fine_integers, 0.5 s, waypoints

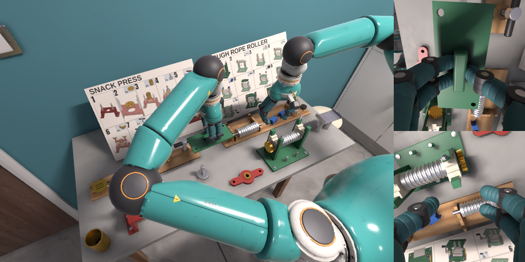R 414 19 202, -1 1 -100, 28 96 1, 45, tips 0 -32 145, 12 31 146, -12 31 146. L 446 250 205, 2 -2 -100, 100 0 2, 8, tips 0 13 145, 12 -12 146, -12 -12 146. Base. Camera 54 446 726, 61 -24 -75, -41 -91 -5
41418,1872,20237,-4476,-31005,-127,4546,0,-3164,14520,1152,3094,14629,-1151,3091,14629,44567,24954,20506,22016,22017,-37,772,0,1321,14504,1152,-1169,14643,-1151,-1153,14640,0,0,0

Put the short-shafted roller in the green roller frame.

48125,2893,20178,-16054,-26979,-94,4516,0,-3173,14516,1151,3105,14623,-1151,3102,14622,44581,24950,20603,22014,22014,-36,0,0,-1065,13222,1151,995,13551,-1151,1027,13548,7,14,-1
